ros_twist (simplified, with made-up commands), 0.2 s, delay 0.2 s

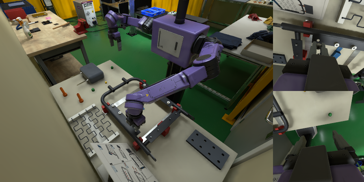R 340 -350 252, 0 0 -100, 0 -100 0, 94. L 638 226 119, 0 0 -100, 0 -100 0, 17. Base. Camera 848 488 750, -45 -52 -73, -75 66 -2

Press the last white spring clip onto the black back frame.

right_twist: {linear: {x: 0.000, y: 0.000, z: 0.000}, angular: {x: 0.00, y: 0.00, z: 0.00}}
right_gripper: {position: 0.094}
left_twist: {linear: {x: 0.002, y: 0.000, z: 0.000}, angular: {x: 0.00, y: 0.00, z: 0.00}}
left_gripper: {position: 0.000}
cmd_vel: {linear: {x: 0.000, y: 0.000}, angular: {z: 0.00}}
